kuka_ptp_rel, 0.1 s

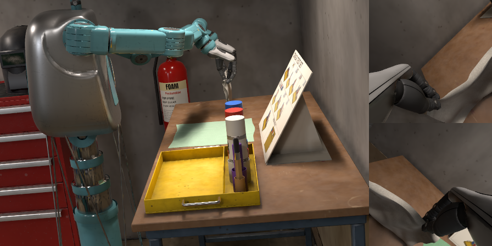R joints 84 -5 -86 61 42 -84 85, 587 46 144, 0 0 -100, 96 -27 0, 0, tips 13 40 125, 21 48 125, 4 49 125. L joints 59 27 -32 73 41 -73 4, 646 249 143, 0 0 -100, -96 27 0, 0, tips 15 -37 126, 22 -50 125, 6 -49 125. Torso joints 348. Base. Camera 56 -2095 595, 15 95 -27, 98 -19 -12

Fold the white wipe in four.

R: PTP_REL {A1 -1.27, A2 0.25, A3 -0.69, A4 2.66, A5 -1.05, A6 -1.17, A7 2.30}
L: PTP_REL {A1 -2.87, A2 2.00, A3 0.21, A4 3.63, A5 0.28, A6 0.40, A7 1.23}
